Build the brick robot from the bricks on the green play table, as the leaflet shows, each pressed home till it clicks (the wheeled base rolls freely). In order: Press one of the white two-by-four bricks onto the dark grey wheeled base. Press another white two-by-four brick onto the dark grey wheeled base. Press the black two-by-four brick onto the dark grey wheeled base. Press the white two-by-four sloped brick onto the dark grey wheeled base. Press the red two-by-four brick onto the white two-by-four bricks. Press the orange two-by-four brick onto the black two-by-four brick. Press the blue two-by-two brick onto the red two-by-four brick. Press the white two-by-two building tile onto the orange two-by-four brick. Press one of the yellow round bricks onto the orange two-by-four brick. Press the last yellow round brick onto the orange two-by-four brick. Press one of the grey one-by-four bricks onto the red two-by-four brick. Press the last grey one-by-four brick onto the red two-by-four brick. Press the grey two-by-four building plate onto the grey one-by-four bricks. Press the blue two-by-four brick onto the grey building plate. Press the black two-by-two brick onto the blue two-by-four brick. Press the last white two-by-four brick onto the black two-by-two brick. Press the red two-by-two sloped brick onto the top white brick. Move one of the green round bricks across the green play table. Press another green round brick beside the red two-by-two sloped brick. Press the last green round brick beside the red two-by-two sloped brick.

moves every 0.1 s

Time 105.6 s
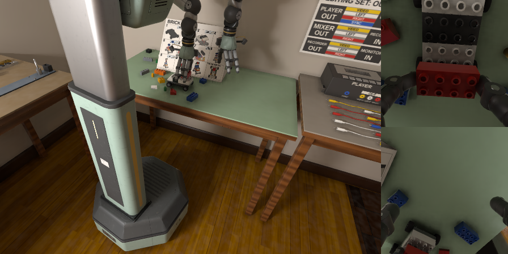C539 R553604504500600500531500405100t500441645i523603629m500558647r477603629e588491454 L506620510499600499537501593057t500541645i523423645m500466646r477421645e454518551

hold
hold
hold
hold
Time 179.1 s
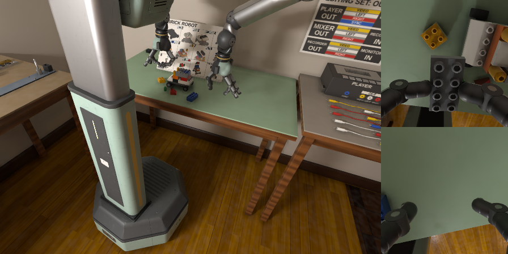C539 R545622474500600500585500447060t500461645i523599632m500538646r477603629e593509436 L475614514500600501596501473025t500523629i523422645m500480630r477413642e430512563

L557497493500505500500e547498485
L557499493500505499500e544500482
L551502494500504499500
L539506496500503499500
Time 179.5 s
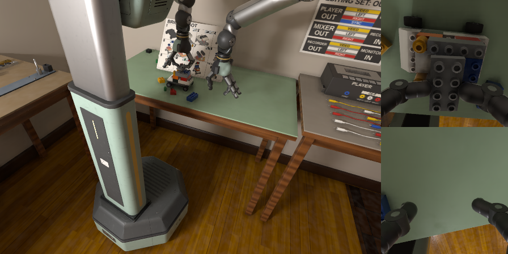C539 R545623474500600500585500447060t500461645i523599632m500538646r477603629e593509436 L502614511499600501594501466025t500523629i523422645m500480630r477413642e450511555

L524507497500502499500
L509503499
hold
hold
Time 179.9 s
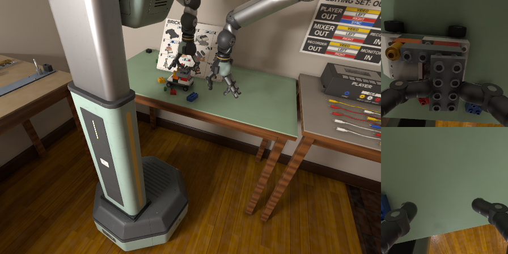C539 R545622474500600500585500447060t500461645i523599632m500538646r477603629e593509436 L506616510500600500594500465025t500523629i523422645m500480630r477413642e455513552

hold
hold
hold
L498500500
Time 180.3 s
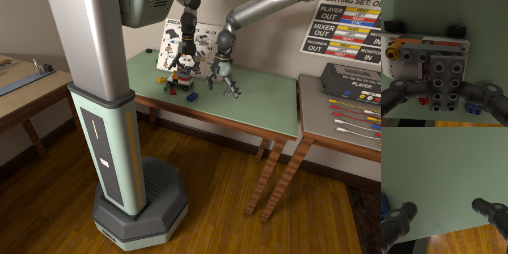C539 R545623474500600500585500447060t500461645i523599632m500538646r477603629e593509436 L506616510500600500594500465025t500523629i523422645m500480630r477413642e455513552

hold
hold
hold
L499502500499500497500
